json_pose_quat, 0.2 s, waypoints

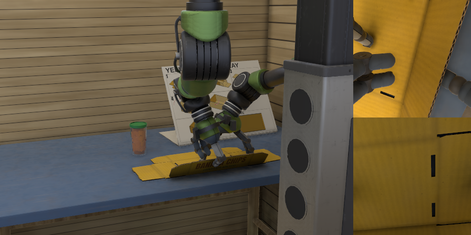R 446 -38 788, 1 -2 -100, -1 -100 2, 126, tips 0 -89 136, 12 83 140, -12 83 140. L 367 62 817, 27 -23 -94, -96 -14 -24, 39, tips 0 30 131, 12 -26 131, -12 -26 131. Base. Camera -761 614 1263, 90 -36 -24, -37 -93 -1
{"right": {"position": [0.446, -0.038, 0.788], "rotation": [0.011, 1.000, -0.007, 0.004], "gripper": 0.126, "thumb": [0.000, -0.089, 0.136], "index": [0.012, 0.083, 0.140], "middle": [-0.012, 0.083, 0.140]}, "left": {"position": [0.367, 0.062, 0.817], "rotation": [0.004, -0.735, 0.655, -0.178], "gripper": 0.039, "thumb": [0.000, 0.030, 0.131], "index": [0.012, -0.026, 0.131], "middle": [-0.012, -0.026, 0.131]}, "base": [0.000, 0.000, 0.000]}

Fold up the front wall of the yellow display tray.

{"right": {"position": [0.443, -0.040, 0.773], "rotation": [0.035, 0.999, -0.006, 0.000], "thumb": [0.000, -0.080, 0.141], "index": [0.012, 0.078, 0.143], "middle": [-0.012, 0.078, 0.143]}, "left": {"position": [0.382, 0.072, 0.824], "rotation": [-0.038, -0.757, 0.617, -0.211], "gripper": 0.024, "thumb": [0.000, 0.024, 0.128]}}
